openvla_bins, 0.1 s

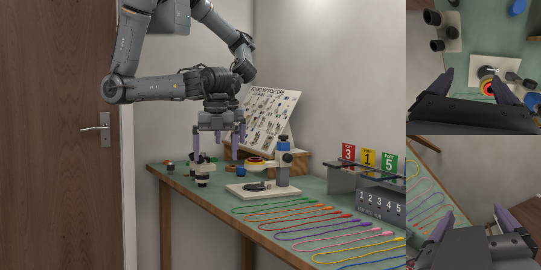R 35 57 1400, 0 99 16, -100 1 -7, 94. L 104 19 1946, 1 99 16, 97 -5 25, 86. Base. Camera 528, 0 -99 -16

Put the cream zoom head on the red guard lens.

128 128 128 128 128 128 255 112 127 136 128 121 125 233 128 128 128
